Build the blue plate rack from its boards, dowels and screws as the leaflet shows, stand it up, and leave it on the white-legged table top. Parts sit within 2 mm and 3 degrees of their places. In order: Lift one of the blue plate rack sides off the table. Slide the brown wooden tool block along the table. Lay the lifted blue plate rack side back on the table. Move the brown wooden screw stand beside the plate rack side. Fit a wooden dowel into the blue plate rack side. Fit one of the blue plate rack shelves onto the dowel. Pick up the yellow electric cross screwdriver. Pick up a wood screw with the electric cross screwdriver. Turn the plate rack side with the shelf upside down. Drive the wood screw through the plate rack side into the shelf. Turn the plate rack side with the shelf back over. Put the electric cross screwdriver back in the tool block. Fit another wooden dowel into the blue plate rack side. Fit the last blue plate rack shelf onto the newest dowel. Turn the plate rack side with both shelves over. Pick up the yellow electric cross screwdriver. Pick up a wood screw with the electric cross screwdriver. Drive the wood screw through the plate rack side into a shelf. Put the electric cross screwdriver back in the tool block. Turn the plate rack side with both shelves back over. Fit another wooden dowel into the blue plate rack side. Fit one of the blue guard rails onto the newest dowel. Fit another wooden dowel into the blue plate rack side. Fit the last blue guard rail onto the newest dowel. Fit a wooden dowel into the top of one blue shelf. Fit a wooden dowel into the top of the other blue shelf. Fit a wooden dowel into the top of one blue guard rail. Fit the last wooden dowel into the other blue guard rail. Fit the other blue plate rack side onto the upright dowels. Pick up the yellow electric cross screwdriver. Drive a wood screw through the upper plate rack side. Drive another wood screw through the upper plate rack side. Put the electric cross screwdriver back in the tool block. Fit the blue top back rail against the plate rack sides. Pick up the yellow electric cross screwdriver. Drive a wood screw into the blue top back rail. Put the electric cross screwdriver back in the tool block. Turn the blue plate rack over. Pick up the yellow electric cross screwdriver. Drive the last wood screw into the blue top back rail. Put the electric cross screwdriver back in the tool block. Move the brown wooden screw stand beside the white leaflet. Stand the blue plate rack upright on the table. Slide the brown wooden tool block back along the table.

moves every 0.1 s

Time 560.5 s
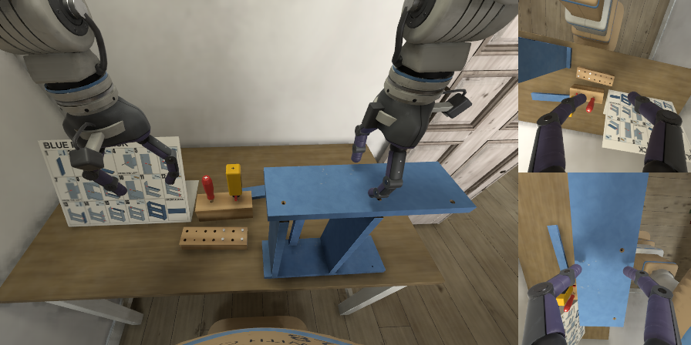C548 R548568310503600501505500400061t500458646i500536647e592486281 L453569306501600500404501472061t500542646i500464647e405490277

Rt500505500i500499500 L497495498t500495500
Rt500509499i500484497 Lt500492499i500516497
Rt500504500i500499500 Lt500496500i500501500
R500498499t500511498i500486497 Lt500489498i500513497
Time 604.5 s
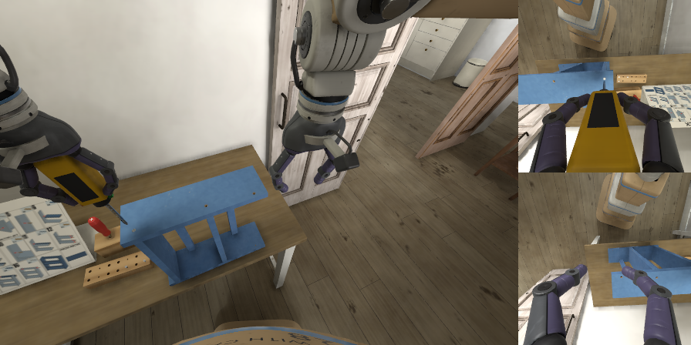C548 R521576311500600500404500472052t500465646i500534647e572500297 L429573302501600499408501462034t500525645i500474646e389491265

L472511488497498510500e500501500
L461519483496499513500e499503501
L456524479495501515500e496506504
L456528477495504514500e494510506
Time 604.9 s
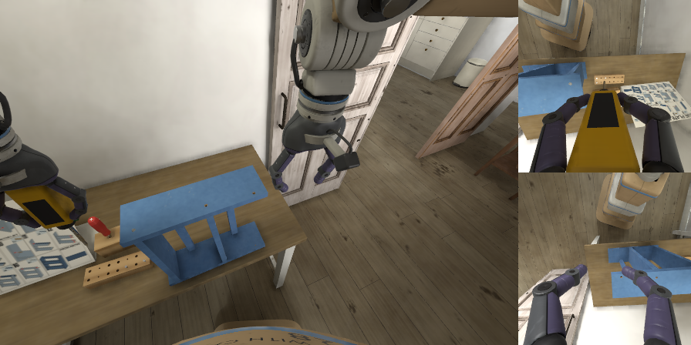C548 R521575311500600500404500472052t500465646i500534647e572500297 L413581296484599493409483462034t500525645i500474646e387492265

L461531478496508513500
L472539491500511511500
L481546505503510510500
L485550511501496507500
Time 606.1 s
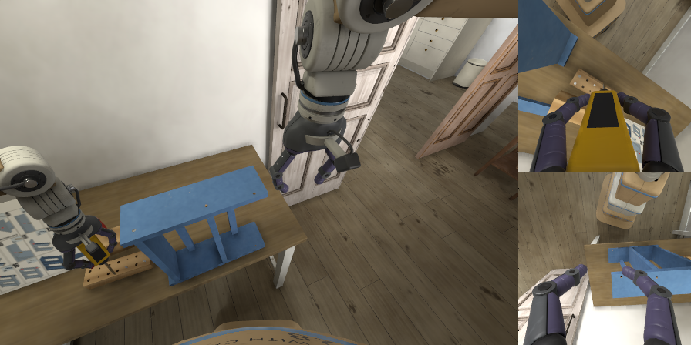C548 R521575311500600500404500472052t500465646i500534647e573500296 L393647304497599489450489414034t500525645i500474646e376541276

L484525518515482493500
L488512510510489496500
hold
hold
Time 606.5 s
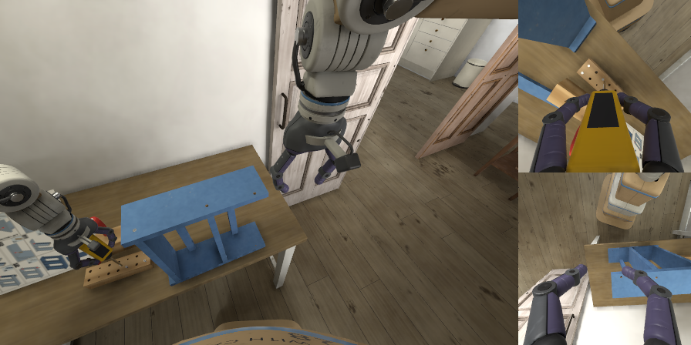C548 R522576311500600500404500472052t500465646i500534647e574500297 L389653308503600499461500408034t500525645i500474646e372546270

L502497500
L501498500
L502502500501500501500
L503506501
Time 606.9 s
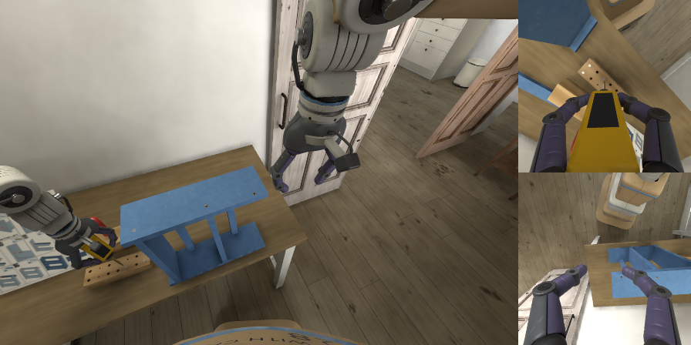C548 R521576311500600500404500472052t500465646i500534647e573500297 L389654308502600500461501408034t500525645i500474646e372546270

L503508502500500502500
L503507502
L503503501
hold
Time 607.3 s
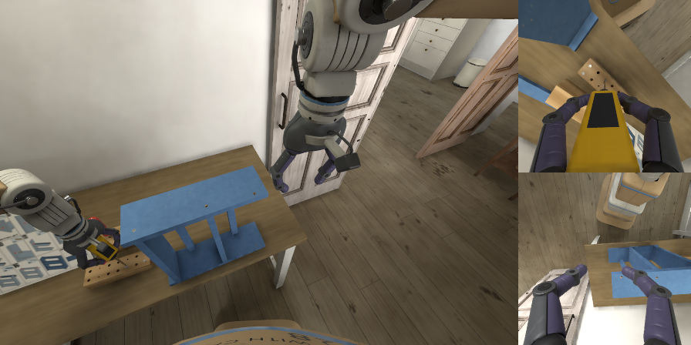C548 R521576311500600500404500472052t500465646i500534647e573500296 L389658310501600500461500408034t500525645i500474646e374549273

hold
hold
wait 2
L501496500
hold
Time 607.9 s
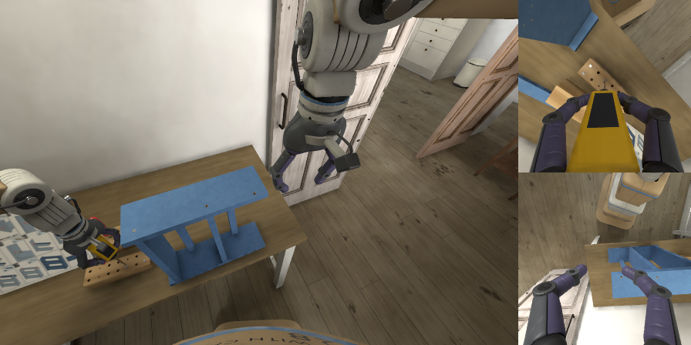C548 R521576311500600500404500472052t500465646i500534647e573500296 L389657310501600500461500408034t500525645i500474646e374549273

hold
hold
L500499498
L500500498
L501500498
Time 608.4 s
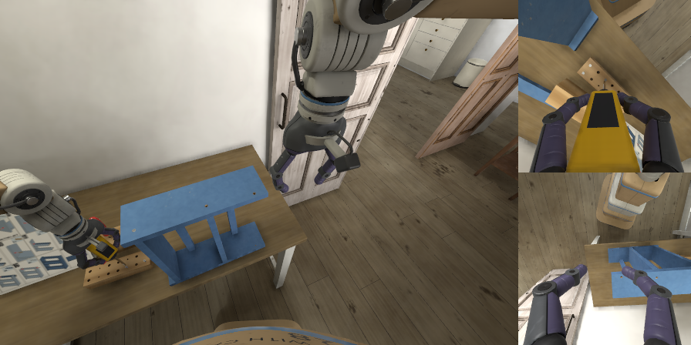C548 R521576311500600500404500472052t500465646i500534647e573500297 L389658310501600500461500408034t500525645i500474646e374549273

L502501498499500500500
L501501498
L501501498
L501502497
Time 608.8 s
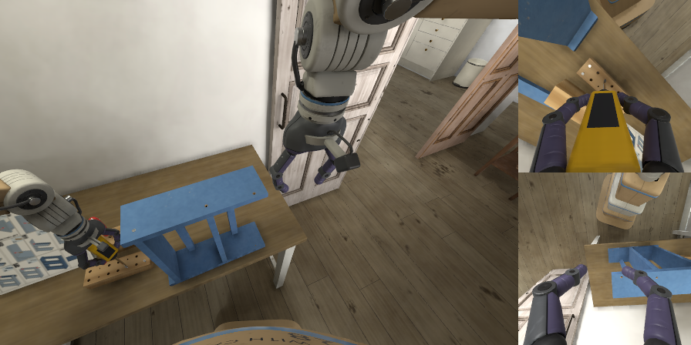C548 R521576311500600500404500472052t500465646i500534647e573500297 L389659310501600499461499408034t500525645i500474645e375550274

L501503497
L500504497
hold
hold
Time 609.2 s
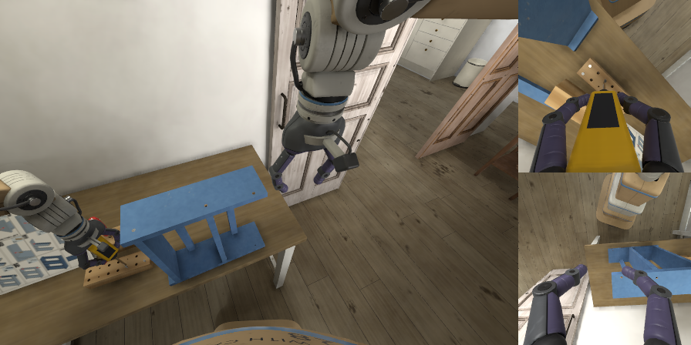C548 R521576311500600500404500472052t500465646i500534647e572500297 L389659310501600500461500408034t500525645i500474645e374550274

L500503497
L500500497
L500496497
L501489498
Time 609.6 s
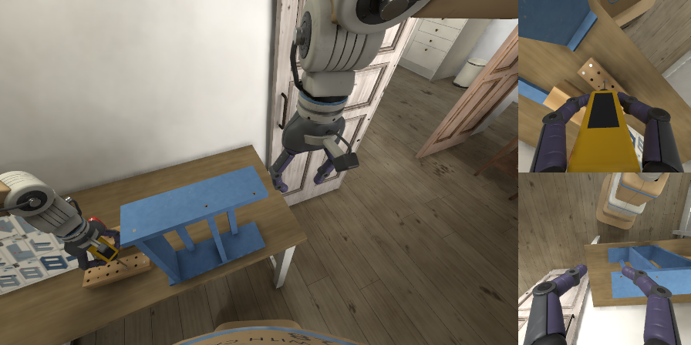C548 R521576311500600500404500472052t500465646i500534647e573500296 L389659309501600499461500408034t500525645i500474646e375550273

L502486498
L502484499
L502483499
L501488499
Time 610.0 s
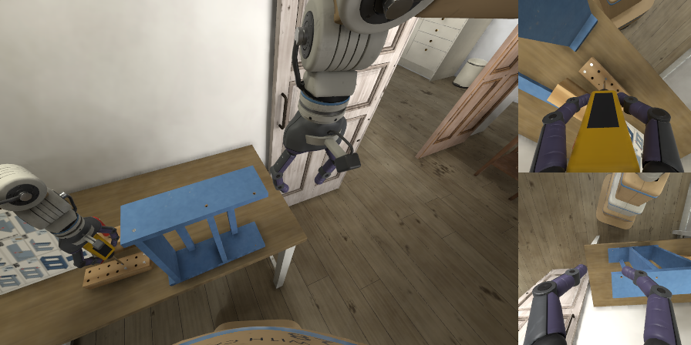C548 R521576311500600500404500472052t500465646i500534647e573500297 L389654309501600499461499408034t500525645i500474646e373547272

L501494499
L501497499
hold
hold
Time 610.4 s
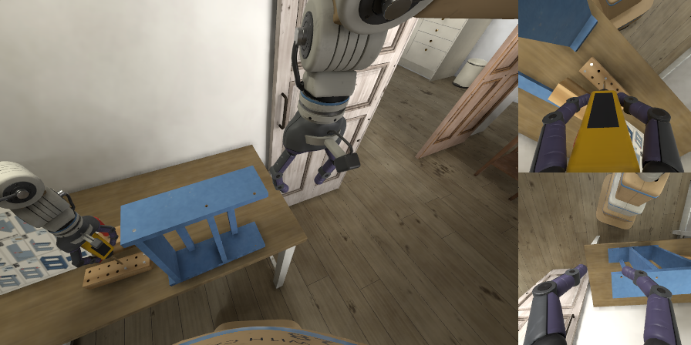C548 R521576311500600500404500472052t500465646i500534647e573500296 L389653309501600499461499408034t500525645i500474646e373546271

L502502499
L502506499
L501508499
L501508500
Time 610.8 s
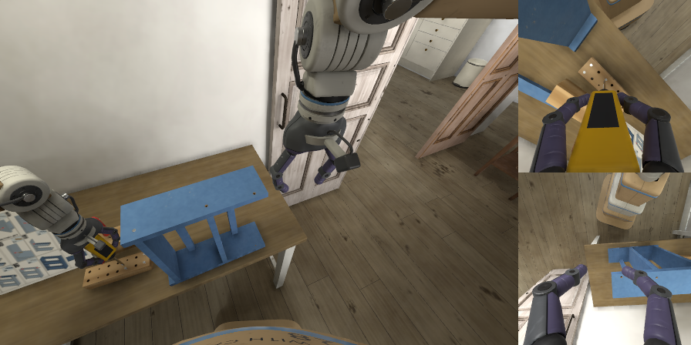C548 R521576311500600500404500472052t500465646i500534647e573500297 L389656309501600499461499408034t500525645i500474646e374548272

hold
L502499499
hold
hold
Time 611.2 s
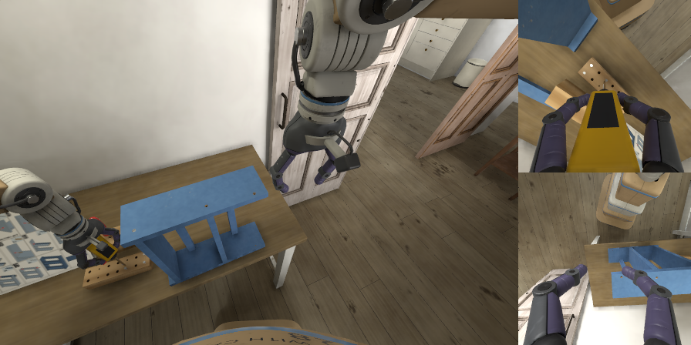C548 R521576311500600500404500472052t500465646i500534647e573500296 L389657310501600499461499408034t500525645i500474646e374549273

L501499499
L500501499500500501500
L501501498
L501501498
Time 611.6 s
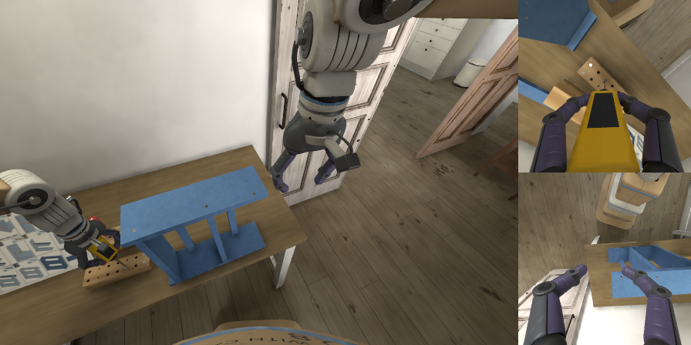C548 R521576311500600500404500472052t500465646i500534647e573500296 L389659309500600499461499408034t500525645i500474646e375550273

L501501499501500500500
L501501499
L501501498
L501501498
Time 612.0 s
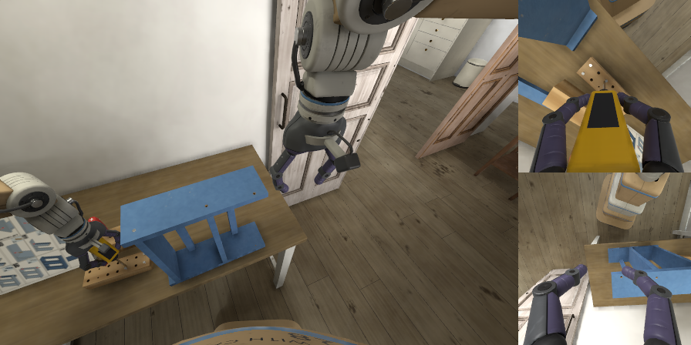C548 R521576311500600500404500472052t500465646i500534647e573500296 L389661309501600499461500408034t500525645i500474646e375551273

L501499499500500501500
L501498499
hold
L501497498
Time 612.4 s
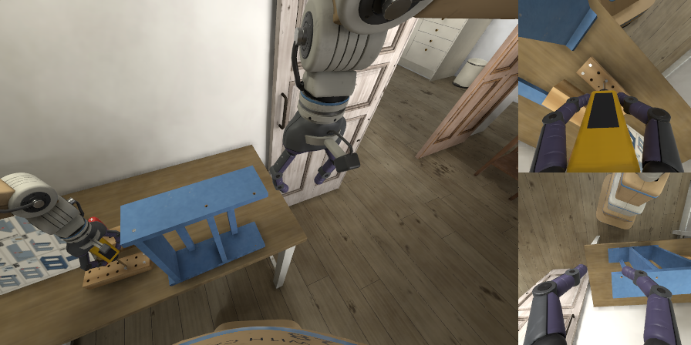C548 R521576311500600500404500472052t500465646i500534647e573500297 L389661310500600499461499408034t500525645i500474646e375551273

L501494498
L501490499
L501488499e500493502
L501487499e500491502
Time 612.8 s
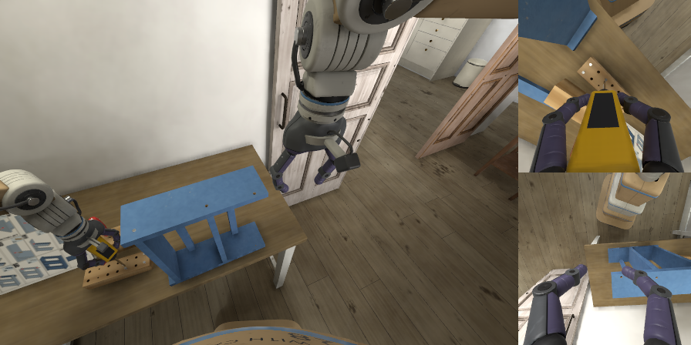C548 R521576311500600500404500472052t500465646i500534647e573500296 L389658309500600499461499408034t500525645i500474646e375549273

L501484499
L502482499
L502487499
hold
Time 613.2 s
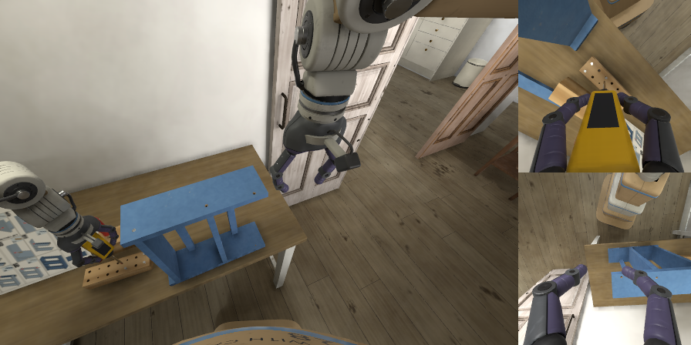C548 R521575311500600500404500472052t500465646i500534647e573500296 L389653309500600499461499408034t500525645i500474646e373546272

hold
L501497499
L501498499
L501502499
L501506499
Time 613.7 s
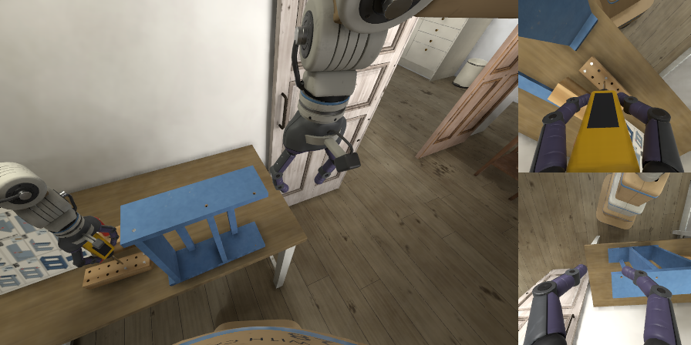C548 R521575311500600500404500472052t500465646i500534647e573500296 L389654310500600499461499408034t500525645i500474646e373546272

L501508499
L501507499
L501504499
hold
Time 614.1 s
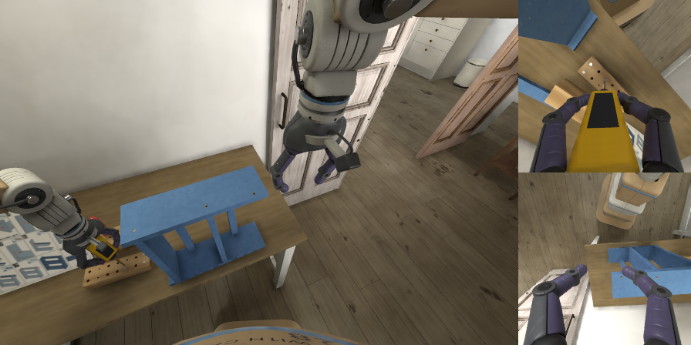C548 R521575311500600500404500472052t500465646i500534647e573500296 L389658310500600499461499408034t500525645i500474646e375549273

hold
hold
L501498498500500499500
L501500498
L500501499
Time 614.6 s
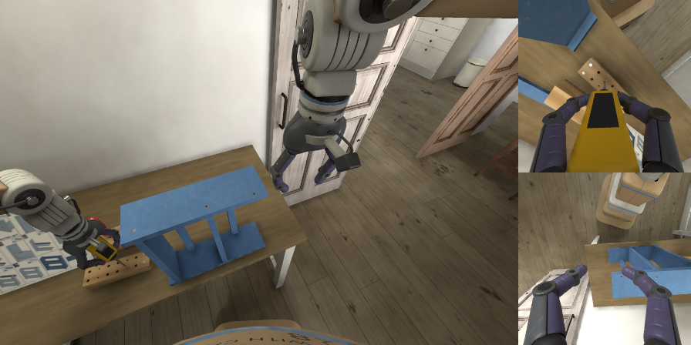C548 R521575311500600500404500472052t500465646i500534647e573500296 L389658309501600499461499408034t500525645i500474646e374549273

L501501499
L502501499
L501501498
L501500498
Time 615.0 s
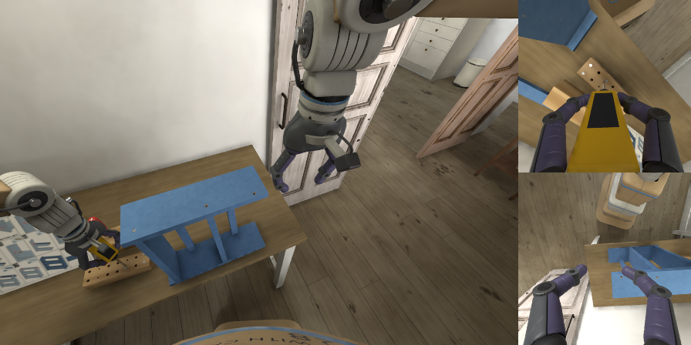C548 R521575311500600500404500472052t500465646i500534647e573500296 L389660309501600499461500408034t500525645i500474646e375550273

L501500498
hold
hold
hold
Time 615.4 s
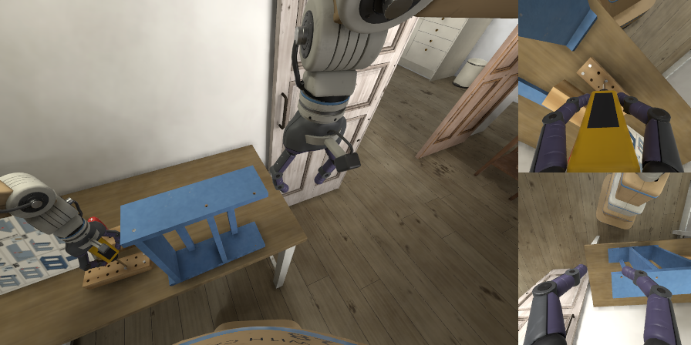C548 R521575311500600500404500472052t500465646i500534647e573500296 L389660309501600499461500408034t500525645i500474646e375551273

hold
L501494499
L501490499
L501488499
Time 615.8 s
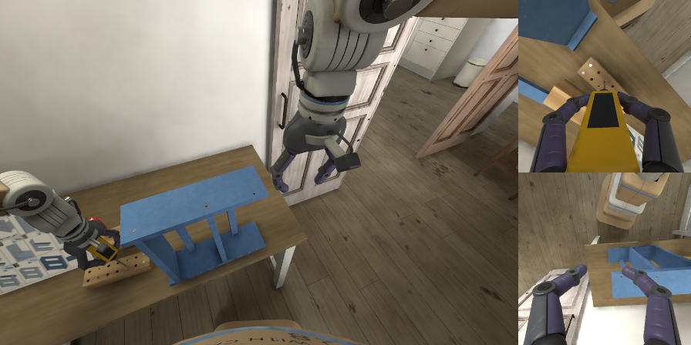C548 R521575311500600500404500472052t500465646i500534647e573500296 L389659309501600499461500408034t500525645i500474646e375550273

L501487499
L501484499
L501482499
L502487499
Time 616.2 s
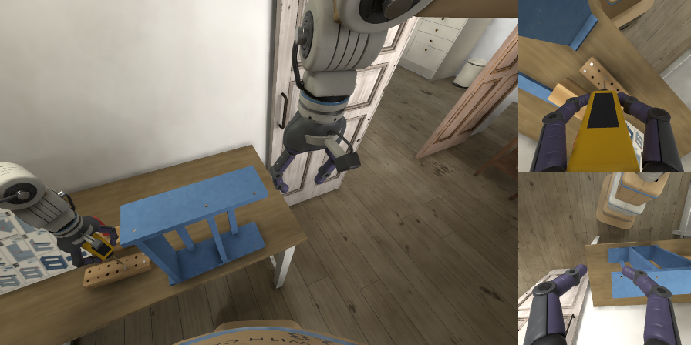C548 R521575311500600500404500472052t500465646i500534647e573500296 L389653309501600499461500408034t500525645i500474646e373547272

hold
hold
hold
L501502498
L502507498
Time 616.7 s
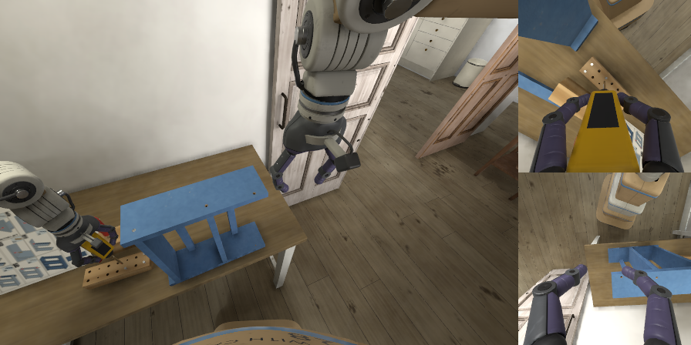C548 R521575311500600500404500472052t500465646i500534647e573500296 L389653309501600499461499408034t500525645i500474646e373547272

L502509498
L502508498
hold
L502499499
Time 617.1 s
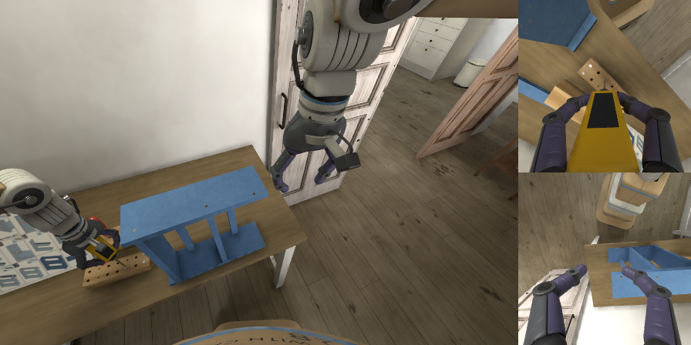C548 R521575311500600500404500472052t500465646i500534647e573500296 L389657309501600499461499408034t500525645i500474646e374549272

hold
hold
L501499499501500501500
L501500499
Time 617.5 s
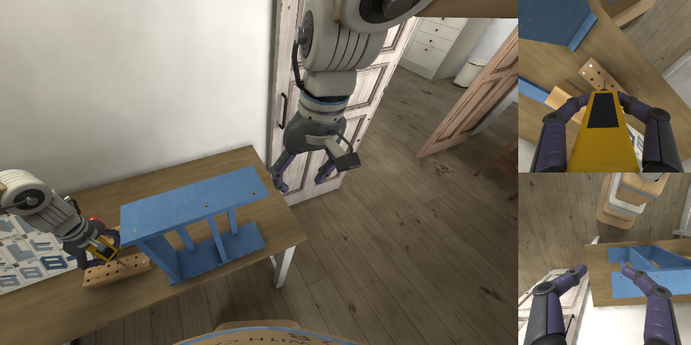C548 R521575311500600500404500472052t500465646i500534647e573500296 L389658309500600500461500408034t500525645i500474646e374549272

L501501499
L501501499
L501500499
L501500499
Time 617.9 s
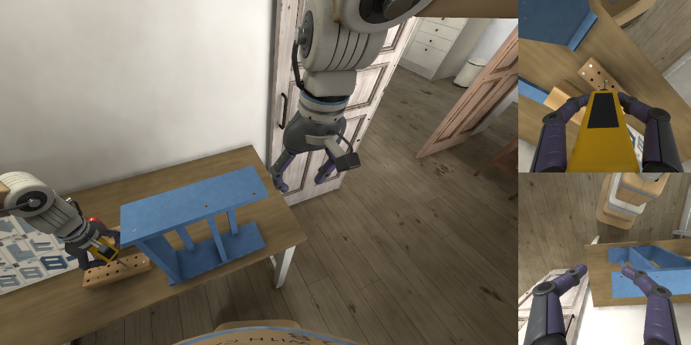C548 R521575311500600500404500472052t500465646i500534647e573500296 L389659309500600500461500408034t500525645i500474646e374550273

L501501499
L501501498500500501500
hold
hold
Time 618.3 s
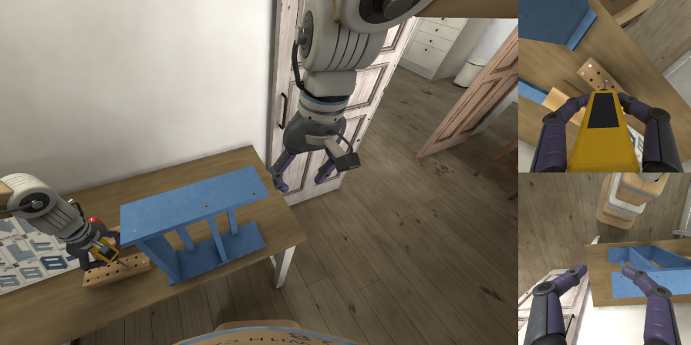C548 R521575311500600500404500472052t500465646i500534647e573500296 L389661309500600500461500408034t500525645i500474646e375551273

hold
hold
L501494499e502496504
L501490499
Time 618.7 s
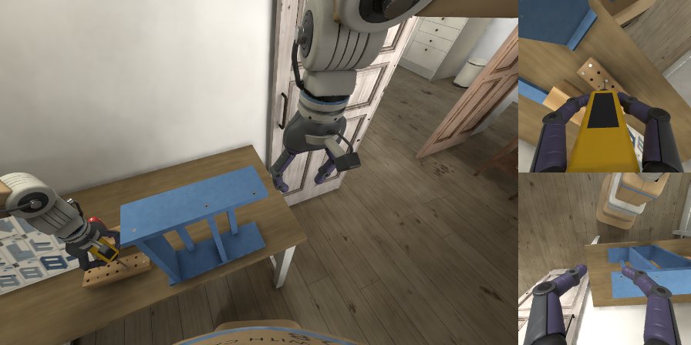C548 R521575311500600500404500472052t500465646i500534647e573500296 L389659309500600500461500408034t500525645i500474646e375550273

L501488499
L502487499
L502484499
L501482499
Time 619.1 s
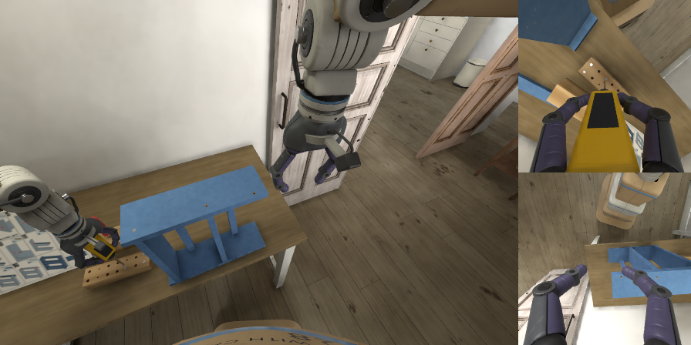C548 R521575311500600500404500472052t500465646i500534647e573500296 L389654309500600500461500408034t500525645i500474646e374547272

L501487499
hold
hold
L501502499
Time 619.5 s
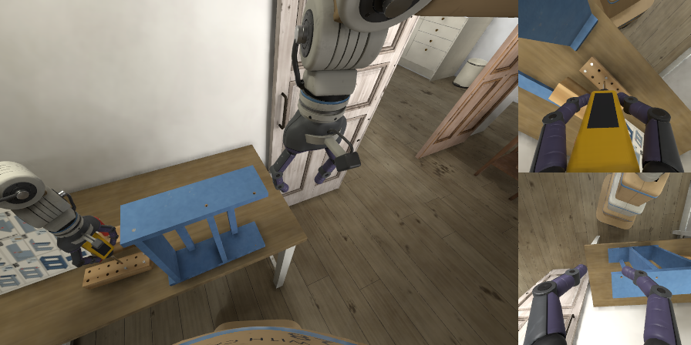C548 R521575311500600500404500472052t500465646i500534647e573500296 L389653309500600500461500408034t500525645i500474646e373546272

L500506500
L500508500500500500500
L500507500
L500504499500500500500
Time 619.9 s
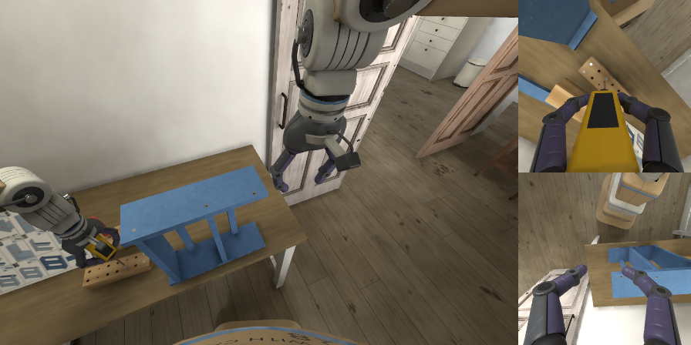C548 R521575311500600500404500472052t500465646i500534647e573500296 L389657310500600499461499408034t500525645i500474646e374548273

hold
hold
hold
L501499499
L501500499
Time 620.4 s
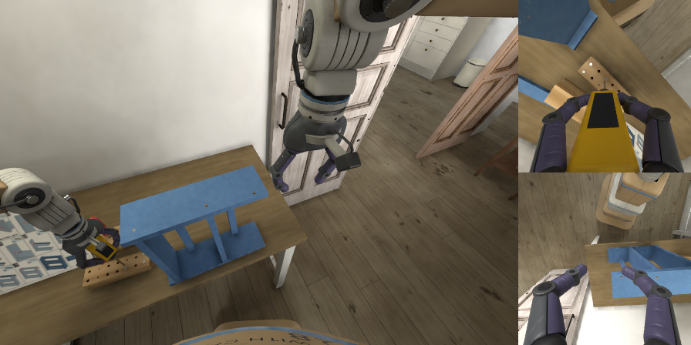C548 R521575311500600500404500472052t500465646i500534647e573500296 L389658310500600499461499408034t500525645i500474646e374549273

L502501499
L502501499
L501501499
L501501498
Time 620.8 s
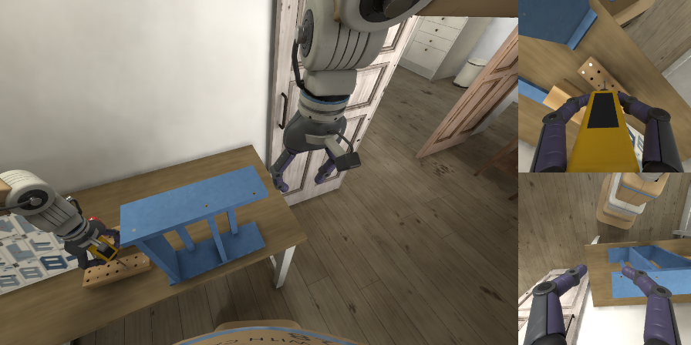C548 R521575311500600500404500472052t500465646i500534647e573500296 L389659310500600499461499408034t500525645i500474646e375550274

L501501498
L501500499
hold
hold
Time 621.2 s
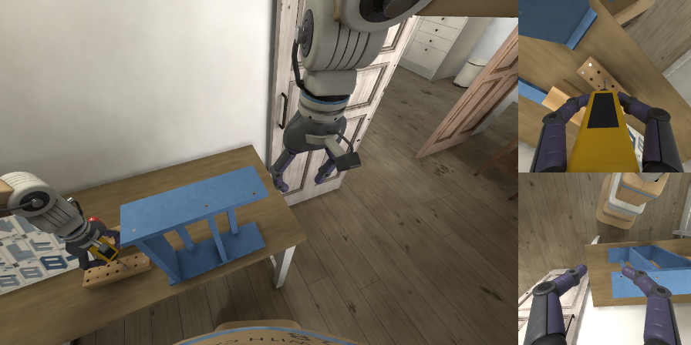C548 R521575311500600500404500472052t500465646i500534647e573500296 L389660310500600499461499408034t500525645i500474646e375551274

hold
hold
L501494499
L501490499
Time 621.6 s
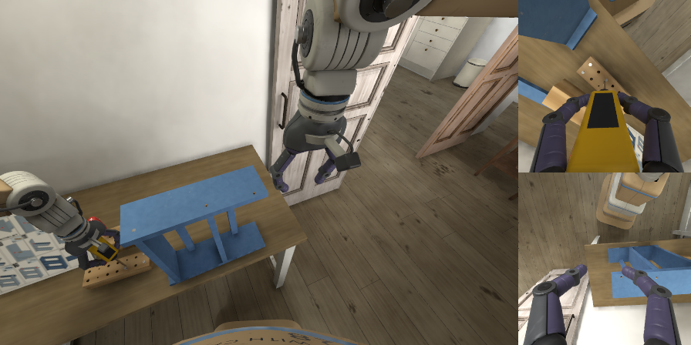C548 R521575311500600500404500472052t500465646i500534647e573500296 L389659310500600499461499408034t500525645i500474646e375550274

L502488499
L502487499
L501484498
L501482499
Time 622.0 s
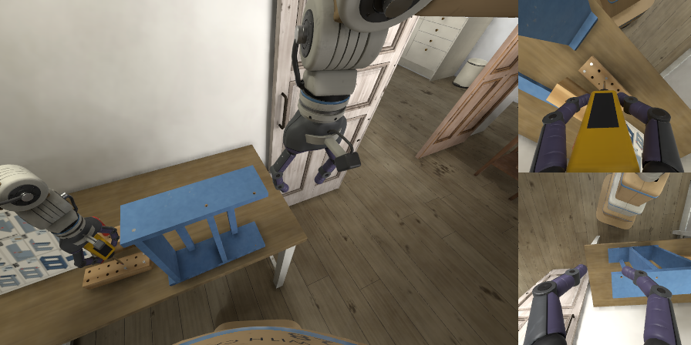C548 R521575311500600500404500472052t500465646i500534647e573500296 L389654310500600499461500408034t500525645i500474646e374548272

L501487499
hold
hold
hold
L502502498e504501506
